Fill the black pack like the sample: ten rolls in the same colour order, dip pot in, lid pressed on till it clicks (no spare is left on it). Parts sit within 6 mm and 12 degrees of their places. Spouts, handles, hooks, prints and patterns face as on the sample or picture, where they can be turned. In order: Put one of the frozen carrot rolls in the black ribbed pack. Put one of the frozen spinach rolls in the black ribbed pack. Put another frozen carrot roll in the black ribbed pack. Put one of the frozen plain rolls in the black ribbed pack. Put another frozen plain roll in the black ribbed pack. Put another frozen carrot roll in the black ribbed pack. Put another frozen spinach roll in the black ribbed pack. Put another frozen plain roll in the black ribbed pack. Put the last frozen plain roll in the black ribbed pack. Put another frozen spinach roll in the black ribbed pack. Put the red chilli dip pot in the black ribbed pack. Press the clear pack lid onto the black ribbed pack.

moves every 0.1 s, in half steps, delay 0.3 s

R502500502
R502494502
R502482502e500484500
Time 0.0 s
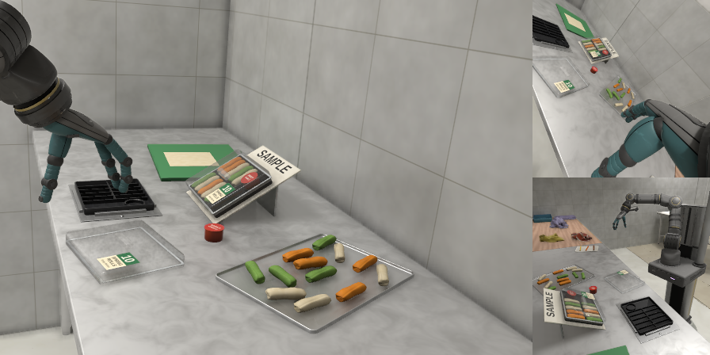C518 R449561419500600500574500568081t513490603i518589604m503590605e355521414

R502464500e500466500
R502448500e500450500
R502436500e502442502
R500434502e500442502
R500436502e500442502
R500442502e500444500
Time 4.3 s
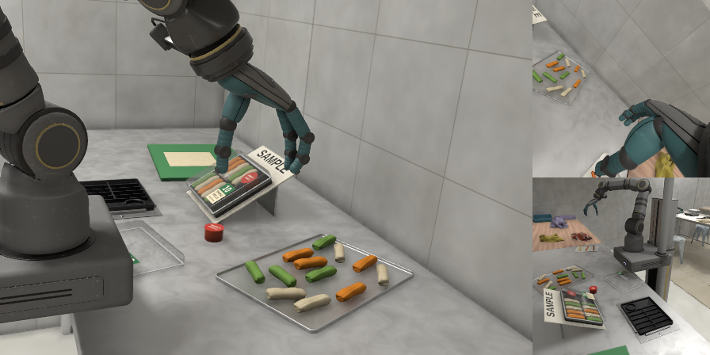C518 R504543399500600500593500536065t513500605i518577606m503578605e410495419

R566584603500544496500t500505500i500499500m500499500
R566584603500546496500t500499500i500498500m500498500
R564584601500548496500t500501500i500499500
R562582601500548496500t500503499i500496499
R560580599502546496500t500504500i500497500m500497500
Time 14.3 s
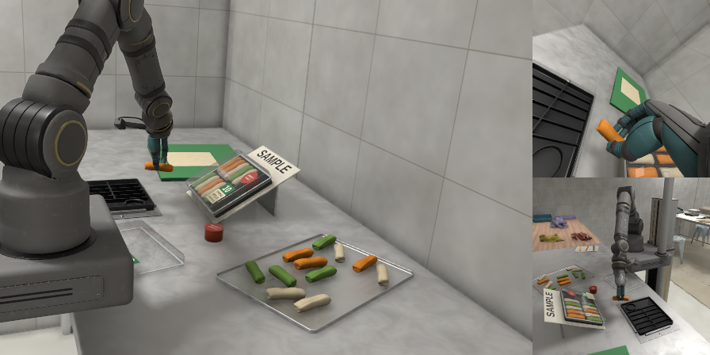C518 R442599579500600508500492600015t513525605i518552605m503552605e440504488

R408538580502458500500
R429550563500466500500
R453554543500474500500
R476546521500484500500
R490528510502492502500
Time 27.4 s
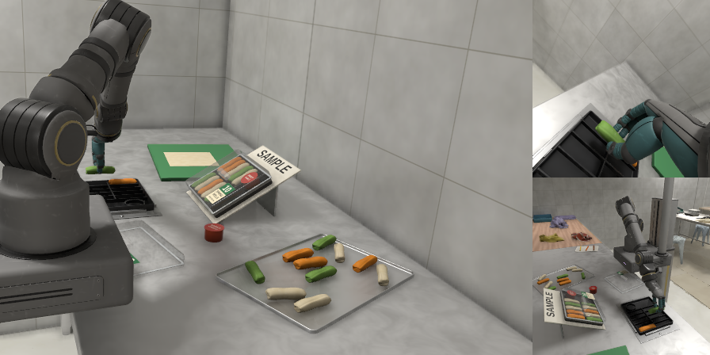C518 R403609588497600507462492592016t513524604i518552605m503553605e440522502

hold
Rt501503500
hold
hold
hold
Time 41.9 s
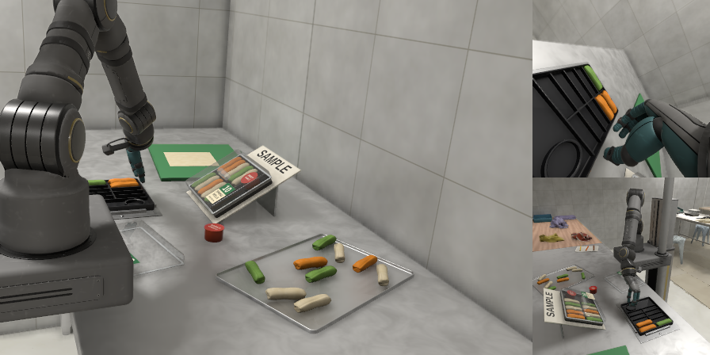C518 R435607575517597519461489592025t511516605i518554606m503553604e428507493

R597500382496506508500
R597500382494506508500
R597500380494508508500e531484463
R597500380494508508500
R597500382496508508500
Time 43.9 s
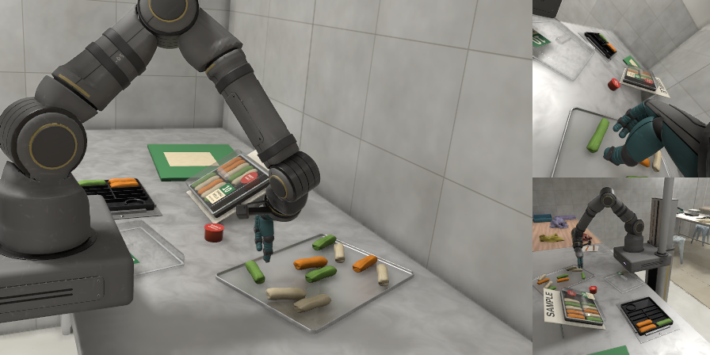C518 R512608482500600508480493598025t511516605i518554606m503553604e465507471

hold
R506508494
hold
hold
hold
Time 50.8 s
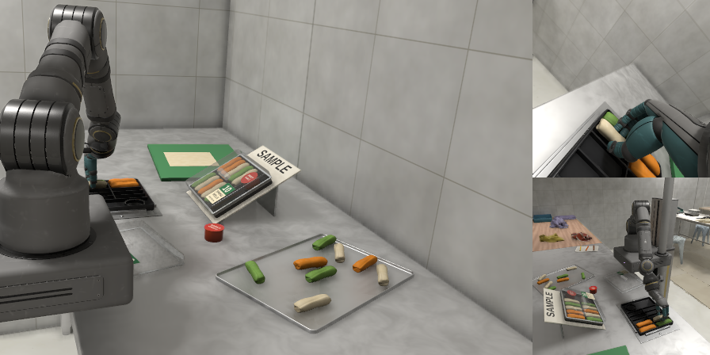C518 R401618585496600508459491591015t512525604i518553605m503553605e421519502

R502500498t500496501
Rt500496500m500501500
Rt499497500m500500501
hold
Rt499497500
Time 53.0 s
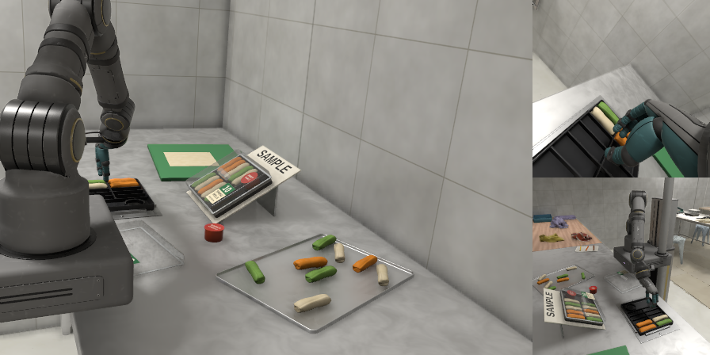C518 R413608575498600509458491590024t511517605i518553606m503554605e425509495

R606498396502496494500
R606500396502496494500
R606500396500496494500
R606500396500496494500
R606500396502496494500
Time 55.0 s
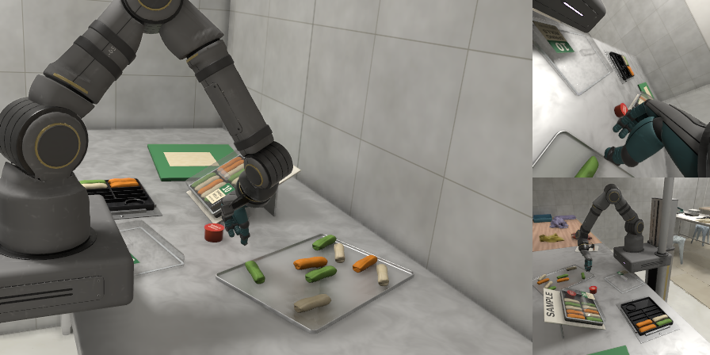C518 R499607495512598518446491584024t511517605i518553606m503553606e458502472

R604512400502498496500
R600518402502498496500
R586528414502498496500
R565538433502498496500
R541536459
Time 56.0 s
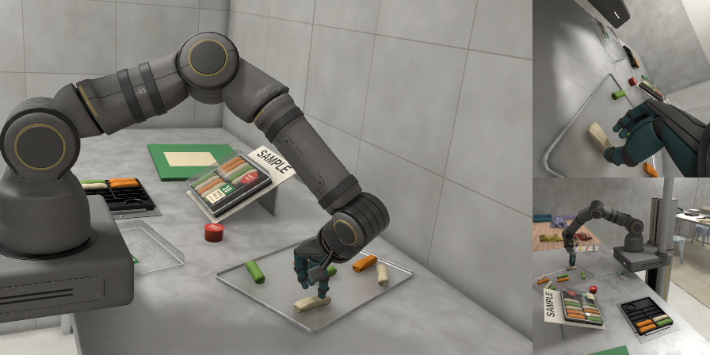C518 R531614464516596522443491582024t511517605i518553606m503553606e483525460

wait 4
R500504500t502502500i500507499m500507500
R500510500
R498518500
R498524500500498500500
R500526500
R500526500
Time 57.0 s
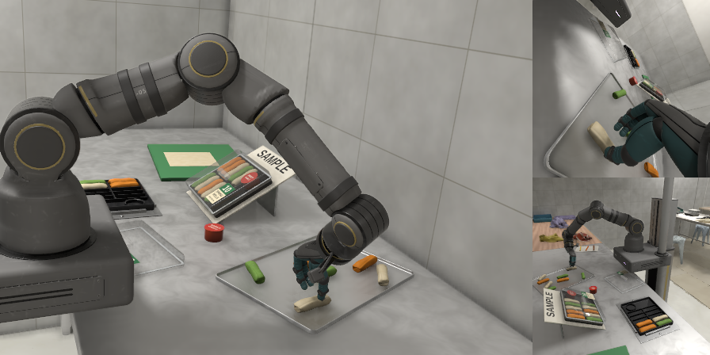C518 R531615464516596522443491582028t512518605i518558605m503558606e483526460

R500518500
R500510500
hold
hold
hold
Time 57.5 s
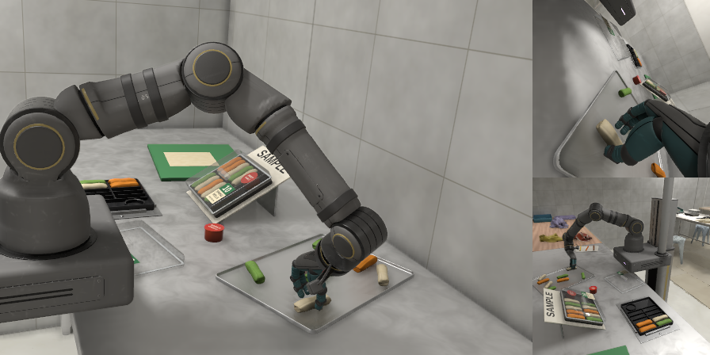C518 R531620464516596522442491581029t513518605i518560605m503560606e485529460

Rt500504500i500498500m500496500
Rt500506500i500496500m500494500
Rt500506500i500496500m500494500
Rt500505500i500496501m500494500
Rt500505500i500496501m500494500
Rt500500499i500494500m500499499
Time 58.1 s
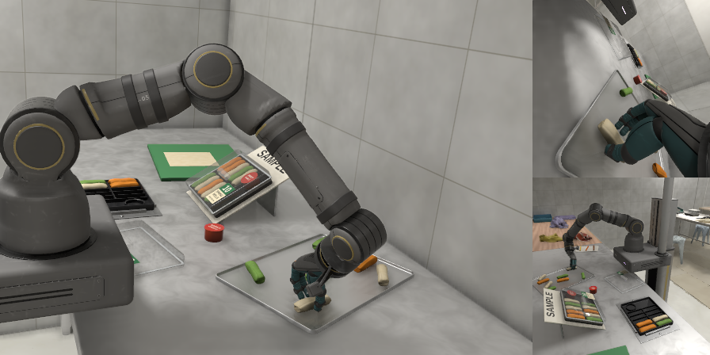C518 R531620464516596522442491581024t513521605i518558605m503557606e485529460

Rt500505499i500497499m500498499
Rt500506498
R500496500t501507499m500497500
R498478502i500498499m500497499e494490510
R494456506i500497499
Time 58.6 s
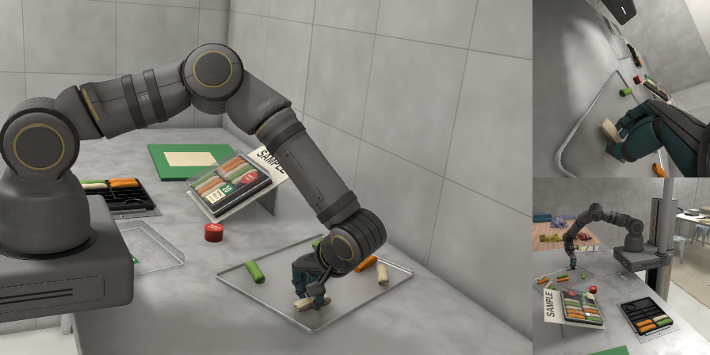C518 R531620464516596522442491581017t513523605i518553606m503553606e485529460

R477434528
R457424551500502500500
R434432577
R418448592500504500500
R408466602
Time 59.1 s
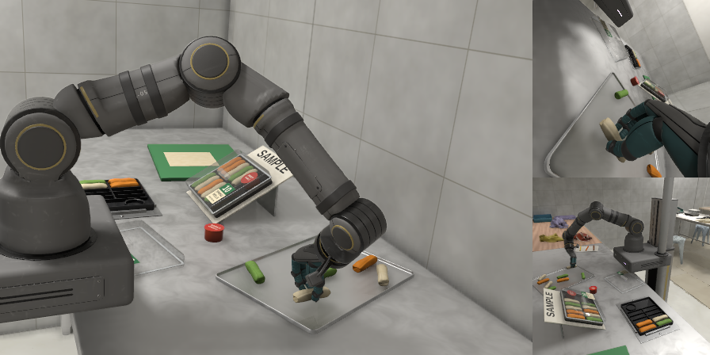C518 R530615465516596522442491581015t513525605i518554605m503552606e483525462

R406480608502504502500
R404488610502504502500
R404494610502504502500
R404498610500504502500t499504498
R404500608500504502500
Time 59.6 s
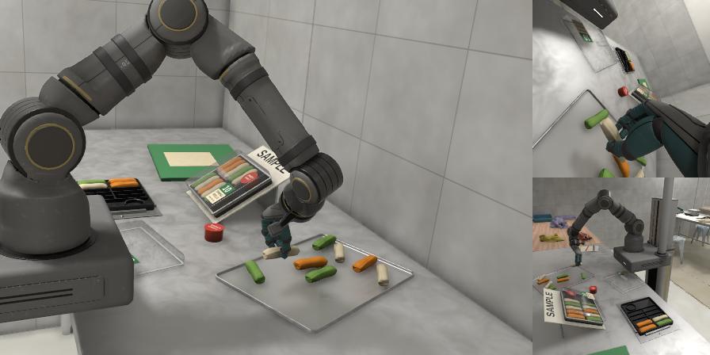C518 R513605485517596521444492583015t513526605i518554605m503552606e465507470

R404500608500506502500
R404498608502506500500
R404498608502506500500
R404498608502506500500
R404498608
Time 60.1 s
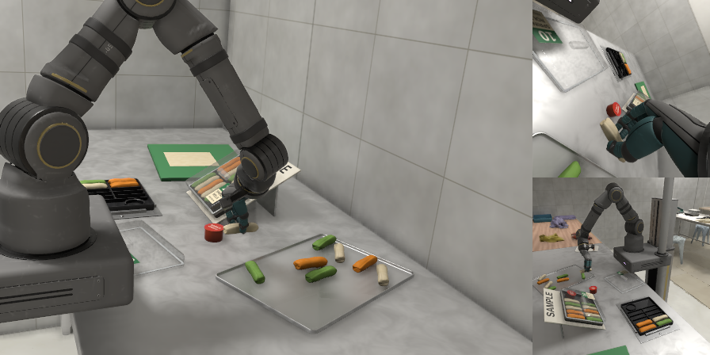C518 R495604505517596521447491584015t513525604i518554605m503552606e454500472

R404498608502506502500
R406498610e456498523
R404500608502506502500
R406500610500506500500
R404498608500506500500
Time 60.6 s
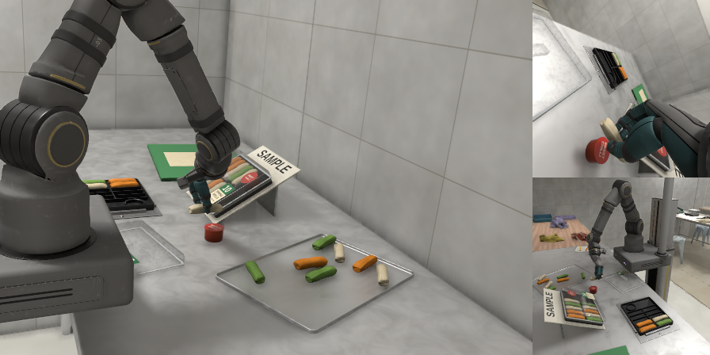C518 R476604527518596521451491586015t513525604i518554605m503552606e444496474

R406498608502506500500
R404498608
R404498608502504500500
R404500608502504500500
R404502608502504500500
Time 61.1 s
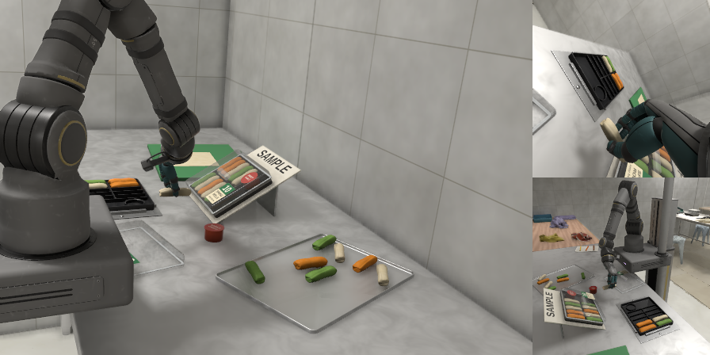C518 R454604551518596520455490589015t513525604i518554605m503552606e435498481

R406508608502504500500e461540553
R406516608502504500500e461548559
R412526602502504500500e459558561
R426542586e461564559
R445554565e459566553
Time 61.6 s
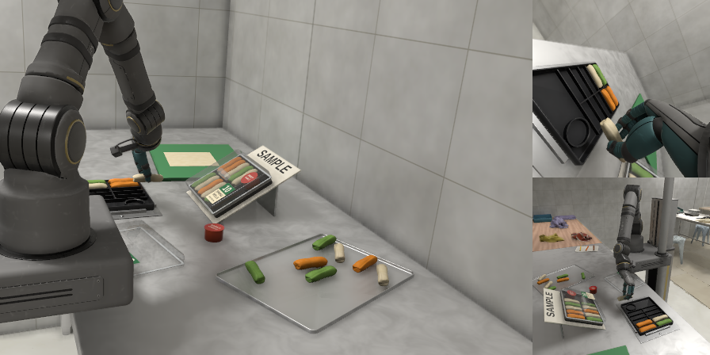C518 R437605570519596520457490590015t513525604i518554605m503552606e430503488

R469558539e463558543
R486550518
R498532506
hold
hold
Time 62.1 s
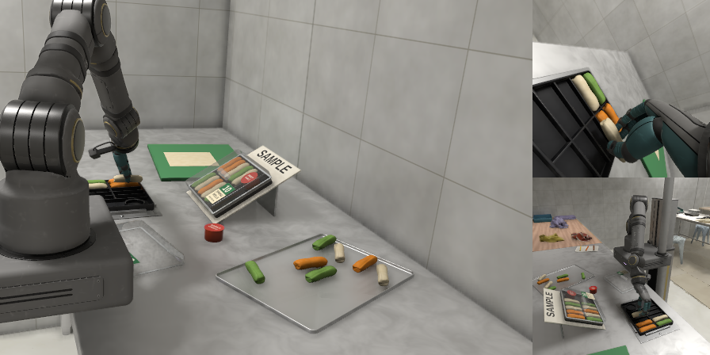C518 R422614587519596520459490590015t513525604i518554605m503552606e423515499

hold
hold
R502500498
hold
hold
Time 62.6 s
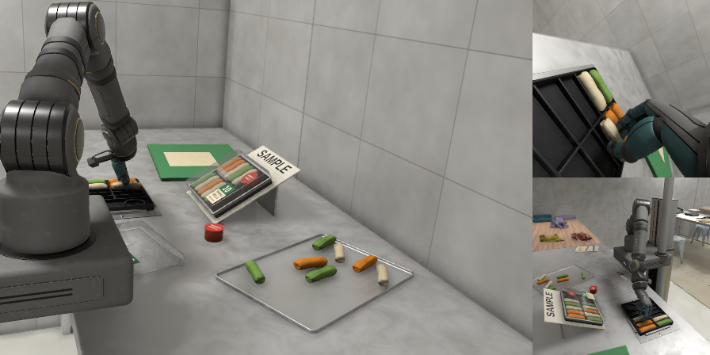C518 R421618588519596520459489590015t512525604i518553605m503552605e420518501

hold
hold
hold
hold
hold
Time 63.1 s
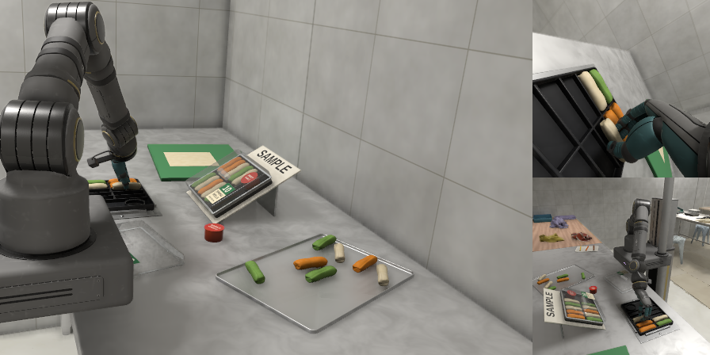C518 R421618587519596520459489590015t512525604i518553605m503552605e420518501

Rt500497500i500501500m500501500
Rt500496500i500500501
Rt500496500
Rt500496500i500499500m500501500
Rt499496500i500501500
Rt499496500
hold
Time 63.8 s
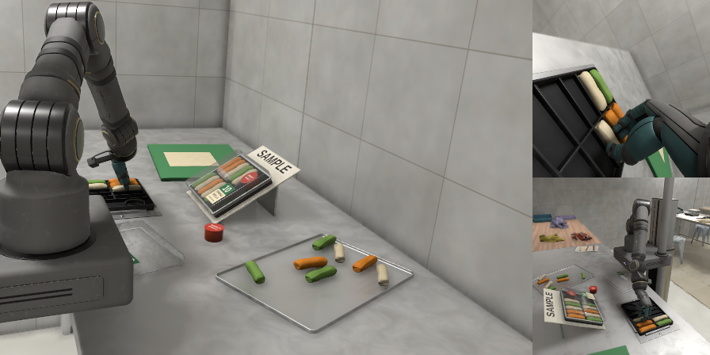C518 R421618587519596520458489590019t512521604i518553606m503553606e420518501

Rt500499500
hold
hold
hold
hold
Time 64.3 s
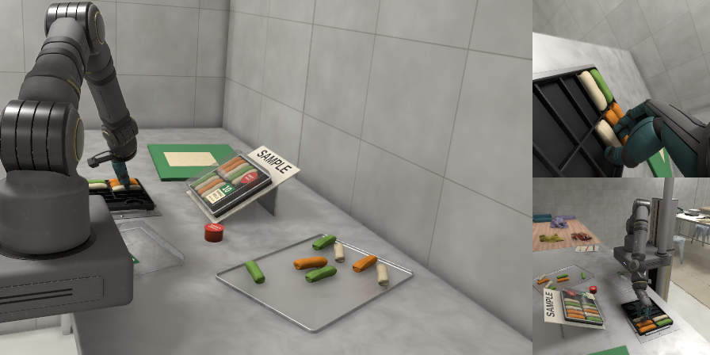C518 R421618587519596520459489590023t511517604i518553606m503553606e420518501

hold
Ri501501500
hold
hold
Ri500501500
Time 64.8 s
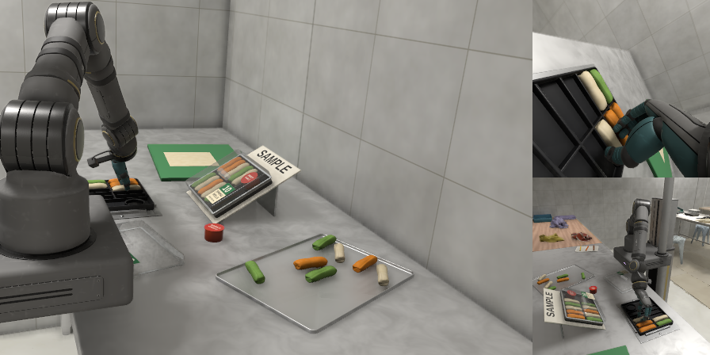C518 R421618587519596520459489590023t511517604i518553606m503553606e420518501

hold
hold
Ri499501500
Ri499502500
hold
hold
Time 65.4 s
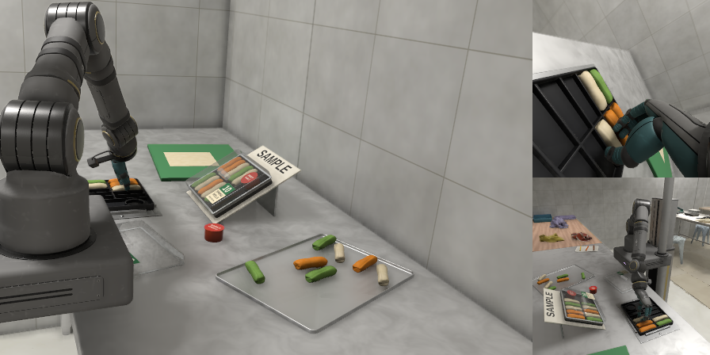C518 R421618587519596520458489590023t511517604i518553605m503553606e420518501

Ri501500500
Ri501499500
hold
R502494498i500499500
R506476494
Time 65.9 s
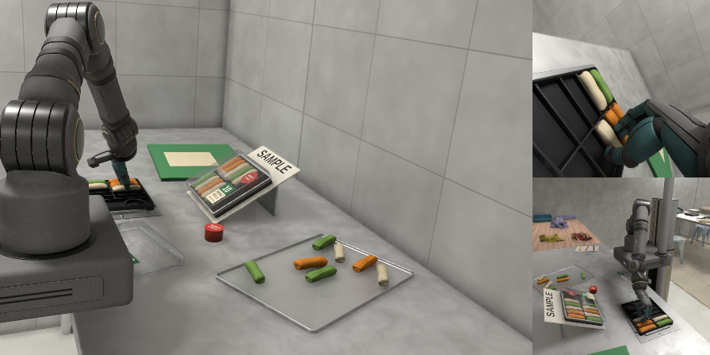C518 R421618587519596520459489590024t511517604i518553605m503553606e420518501

R512458482i500501500
R533446455498500502500
R552448425498500504500
R572458401
R580472388496498506500i500499500
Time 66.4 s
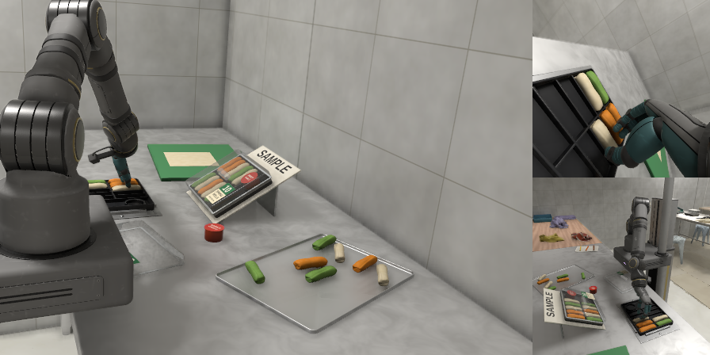C518 R422614586519596521458489590023t511517604i518553605m503553606e421516500

R587484382496498506500e537450443
R591490380494498508500e539458447
R593496382
R596498384494498508500i500501500
R600500388494498508500
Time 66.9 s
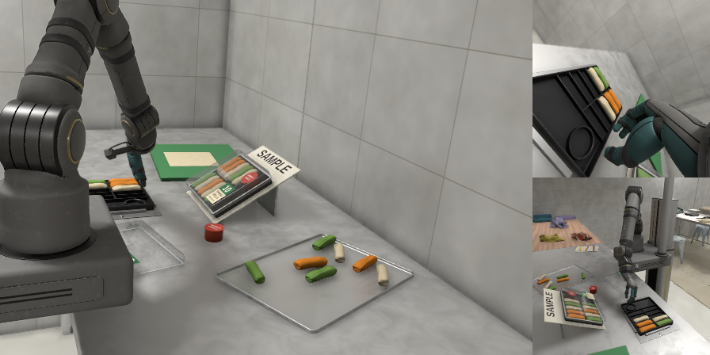C518 R437607567516597519458489590023t511517604i518553605m503553606e429504489

R604500390494498508500
R606500394494498508500
R610500398494498508500i500499500
R614500404494498508500
R618500410494498508500
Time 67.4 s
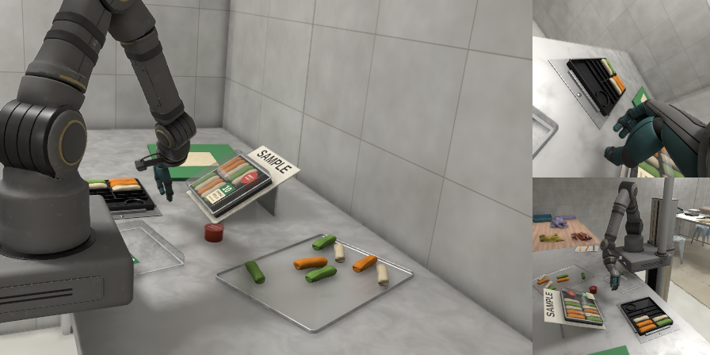C518 R458607543511598516457490590024t511517604i518553605m503553606e439498479

R624500417494498508500e552524507
R626500421494496508500i500501500
R630500425494496508500
R632500429494498508500
R635500435494498508500
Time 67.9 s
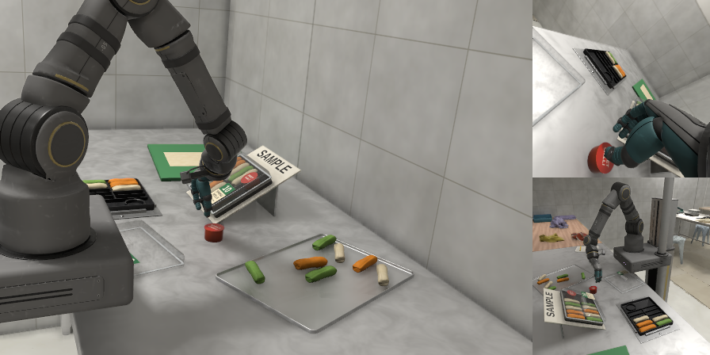C518 R479607527506599513457491590023t511517604i518553605m503553606e447500478

R635502439494498508500i500499500
R637504443496498506500
R637508447496498506500
R635516449
R625524457498500504500i500501500
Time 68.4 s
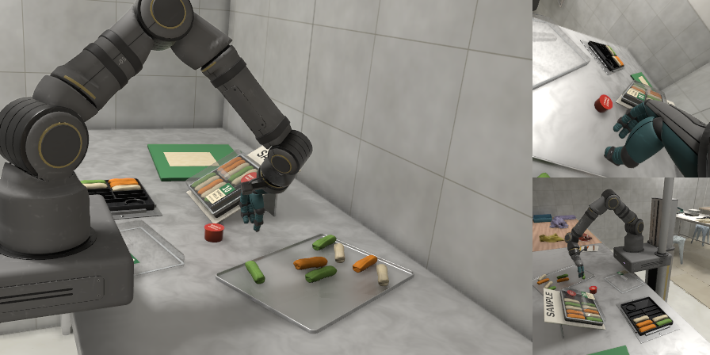C518 R506607514500600509455492589023t511517604i518553605m503553606e461509480

R601534464498500502500
R570538477
R538528487
Ri500499500
R506504498
